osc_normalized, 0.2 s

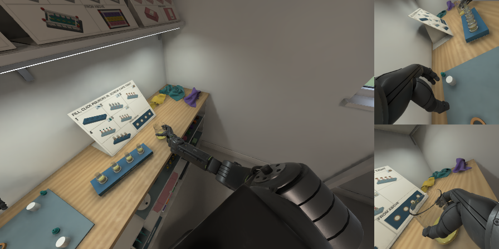R 670 -221 902, 79 51 -34, 55 -84 0, 62, tips 14 4 104, 18 78 105, 4 79 105, -11 79 102, -22 75 92. L 571 449 962, 1 0 -100, -77 64 -1, 50, tips 13 -8 105, 20 -71 105, 5 -71 105, -8 -34 56, -18 -33 50. Base. Head -35 44. Camera 119 -45 1485, 59 -42 -69, -57 -82 0

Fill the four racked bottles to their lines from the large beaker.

[0.004, -0.001, -0.003, 0.000, 0.000, 0.000, -0.17, 0.000, 0.000, 0.000, 0.000, 0.000, 0.000, 0.000, 0.000, 0.000, 0.000, 0.000, 0.000, 0.000, 0.000, 0.000, 0.003, 0.000, -0.002, 0.000, 0.000, 0.000, -0.25, 0.000, 0.000, 0.000, 0.000, 0.000, 0.000, 0.000, 0.000, 0.000, 0.000, 0.000, 0.000, 0.000, 0.000, 0.000, 0.000, 0.000, 0.000, 0.000, 0.000]
